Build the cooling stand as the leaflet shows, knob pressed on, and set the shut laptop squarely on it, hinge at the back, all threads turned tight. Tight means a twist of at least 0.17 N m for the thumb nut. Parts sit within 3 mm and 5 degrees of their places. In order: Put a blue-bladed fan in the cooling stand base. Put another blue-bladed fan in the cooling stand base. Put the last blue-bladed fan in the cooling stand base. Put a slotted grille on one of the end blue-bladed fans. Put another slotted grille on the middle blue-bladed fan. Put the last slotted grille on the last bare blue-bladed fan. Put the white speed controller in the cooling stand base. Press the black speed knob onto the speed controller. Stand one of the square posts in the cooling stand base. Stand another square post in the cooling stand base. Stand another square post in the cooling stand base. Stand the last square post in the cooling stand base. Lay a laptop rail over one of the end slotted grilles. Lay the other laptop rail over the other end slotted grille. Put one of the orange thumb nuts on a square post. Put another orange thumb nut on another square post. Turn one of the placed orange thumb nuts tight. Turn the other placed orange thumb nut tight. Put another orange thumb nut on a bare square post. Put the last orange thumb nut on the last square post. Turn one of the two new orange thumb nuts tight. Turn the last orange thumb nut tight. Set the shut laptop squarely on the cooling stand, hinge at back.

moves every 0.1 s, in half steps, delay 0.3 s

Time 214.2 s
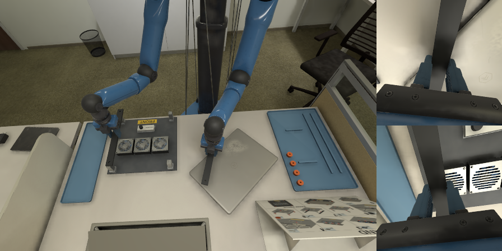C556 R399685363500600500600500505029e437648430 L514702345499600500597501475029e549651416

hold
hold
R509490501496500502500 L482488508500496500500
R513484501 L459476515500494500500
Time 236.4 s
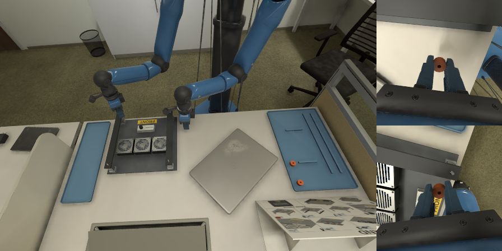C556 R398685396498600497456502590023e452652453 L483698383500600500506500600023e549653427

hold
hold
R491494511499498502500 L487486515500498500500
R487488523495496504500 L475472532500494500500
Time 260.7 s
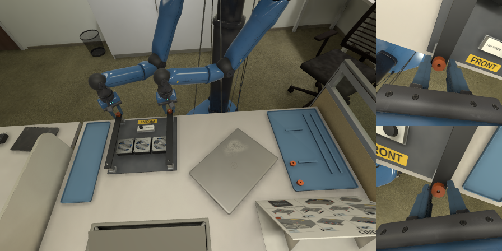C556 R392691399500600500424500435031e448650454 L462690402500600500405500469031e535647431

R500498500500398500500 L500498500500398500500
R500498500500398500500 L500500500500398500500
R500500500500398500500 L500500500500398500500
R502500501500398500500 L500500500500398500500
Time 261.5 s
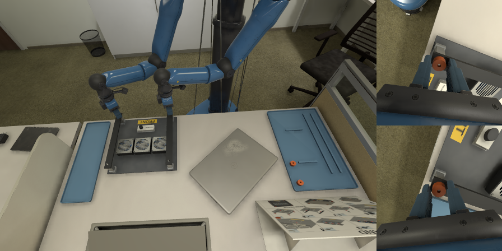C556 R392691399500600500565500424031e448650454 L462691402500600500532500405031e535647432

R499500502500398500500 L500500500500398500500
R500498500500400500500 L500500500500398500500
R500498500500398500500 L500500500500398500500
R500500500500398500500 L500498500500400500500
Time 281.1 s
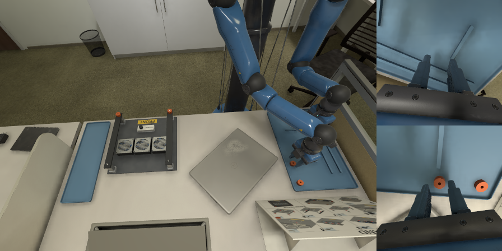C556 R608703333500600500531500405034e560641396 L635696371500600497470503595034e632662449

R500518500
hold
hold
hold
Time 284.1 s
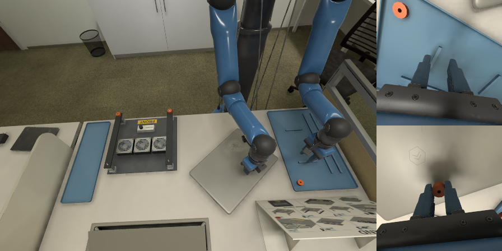C556 R552699321500600500582500557023e535650399 L619698333500600499470501595034e628656414

R423496485500424500500 L471502430
R424496484499426502500 L480502451500498500500
R424494484499426502500 L491500479
R425494486500426500500
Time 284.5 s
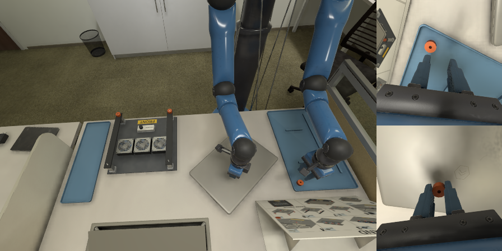C556 R535698318500600500538500592023e529650397 L611699315500600500470500595034e624646395

R424494488500426500500
R423494485499424502500
R423496485499424502500 L500500500
R424494484500428500500
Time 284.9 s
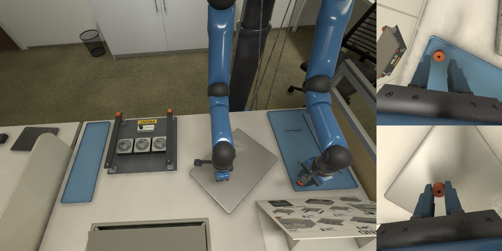C556 R517697314500600500482500598023e523648394 L609699310500600500469500595034e622641389

R429496487500432500500
R448496491500448500500
R477496496
hold
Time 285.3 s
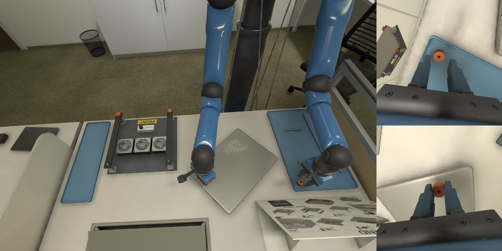C556 R500696311500600500432500574023e516645390 L609699310500600500469500595034e622641389

R502500501499500502500
hold
hold
hold
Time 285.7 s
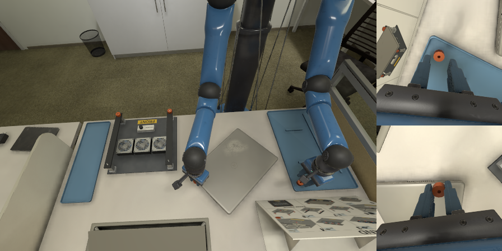C556 R495696310500600500421500561023e512643388 L609699310500600500469500595034e622641389

L500500500
hold
L500500500
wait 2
L502520501
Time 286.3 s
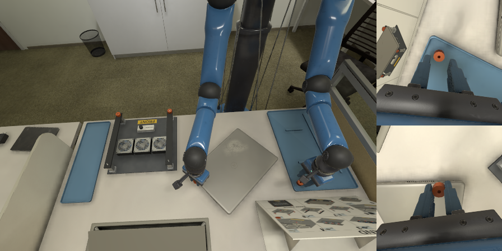C556 R495696310500600500421500561023e513643388 L609699310500600500469500595034e622641389

L503538502499502502500
L503540502
L502532501
L500522500
L500514500
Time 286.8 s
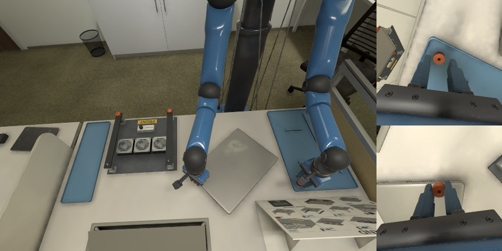C556 R495696310500600500421500561023e513643388 L609704310500600500469500595034e623641389

L500508500
hold
hold
L499498502500500500466
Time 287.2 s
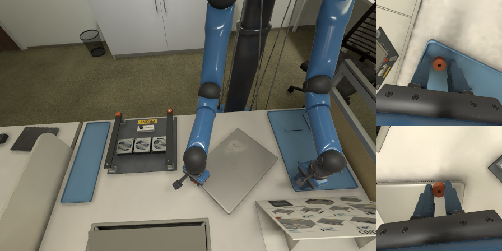C556 R495696310500600500421500561023e513643388 L609710310500600500470500595034e623640389

hold
L500500500
hold
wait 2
R500496500500498500500 L500496500
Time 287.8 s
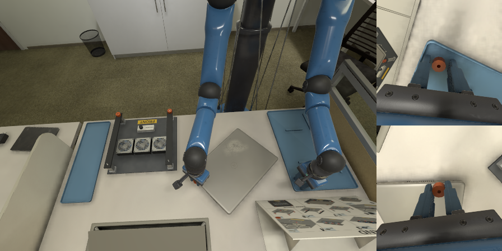C556 R495696310500600500421500561023e513643388 L609710310500600500470500595030e623641389

R500478500500496500500 L499480502
R500460500500494500500 L494464503500498500500
R501452503500492500500 L476466509500492500500
R501452503501490498500 L459474515500488500500
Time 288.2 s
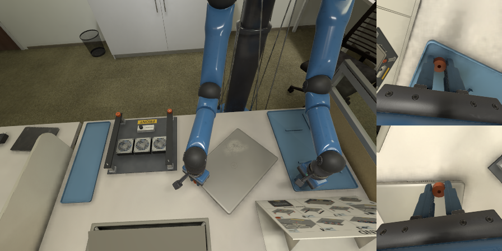C556 R495696310500600500421500561023e513643388 L609710310500600500470500595023e623640389

R500470500 L453482517501486498500
R498490499500498500500 L456490516500488500500
L473498507500492500500
L492500502
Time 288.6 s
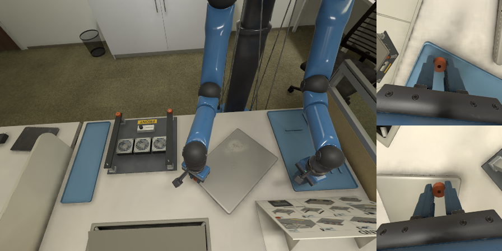C556 R496686310500600500417500556023e512642387 L604703312500600499465500594023e621642391

hold
hold
hold
hold
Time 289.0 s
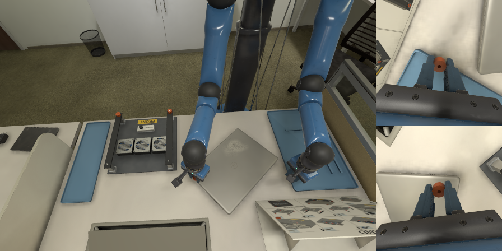C556 R495685310500600500417500555023e512642387 L598702314500600500459500591023e618642392

B500498499
B500491497
B500481493
B500471490
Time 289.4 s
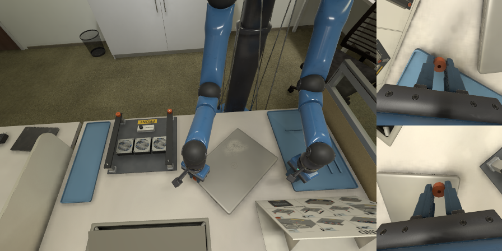C556 R495685310500600500417500555023e512642387 L598702314500600500459500591023e618642392

B500463486
B500456483
B500450482
B499446481
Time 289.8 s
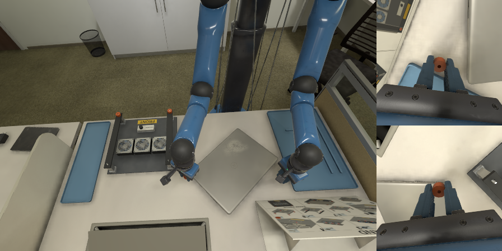C556 R482685312499600500418499557023e503642388 L586702313500600500461500592023e609642391

B499444479
B499443479
B500444479
B499448480
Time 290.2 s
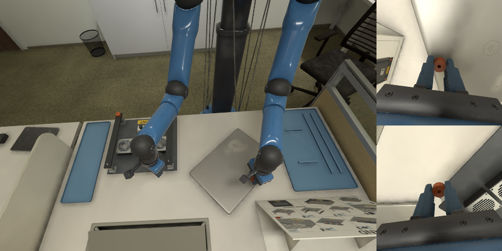C556 R450685317500600500422500562023e477642391 L553702313500600500467500594023e583642389

B499453482
B500459485
B500467488
B500476491
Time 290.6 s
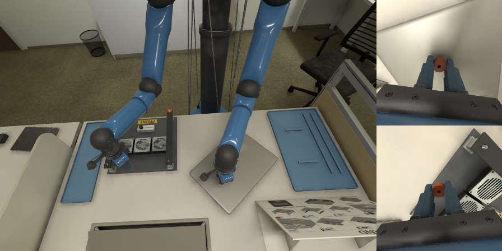C556 R416685325500600500426500567023e448642398 L519702314501600500473500596023e553642388

B500485494
hold
L504500500
hold
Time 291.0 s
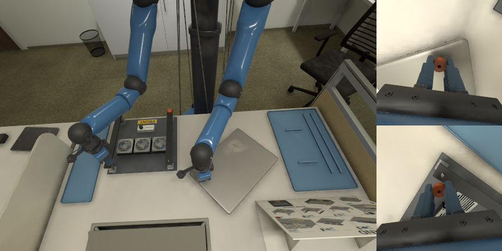C556 R398685330500600500428500569023e430642402 L500702316501600500476500597023e535642389

hold
hold
hold
hold
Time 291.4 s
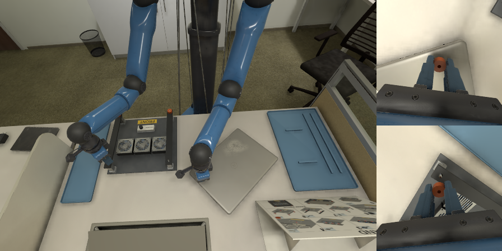C556 R398685330500600500428500570023e429642403 L500702316500600500476500597023e534642389

hold
hold
R508488502500492500500 L486486508500496500500
R510480503500486500500 L468470519500490500500
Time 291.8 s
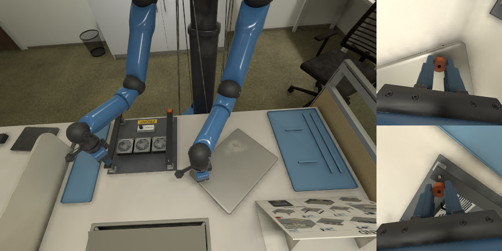C556 R398685331500600500428500570023e428642403 L500702316500600500476500597023e533642389

R507496504500490500500 L456462528500486500500
R502516504 L449460533500484500500
R499516502 L441458535500482500500
R500508500 L437456537502480501500
